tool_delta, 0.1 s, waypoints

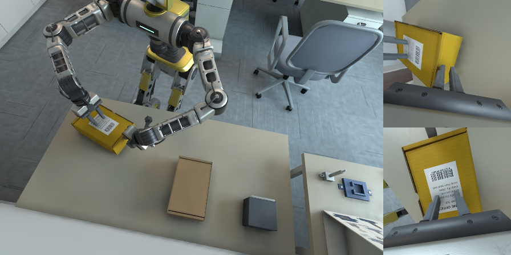R -353 819 458, 25 96 -16, -51 -2 -86, 35. L -214 845 379, -55 78 29, 68 62 -39, 12. Base. Camera 916, 8 88 47, 100 -9 0

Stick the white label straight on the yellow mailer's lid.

R512497509502500500501 L500499502500500500501 B500500500
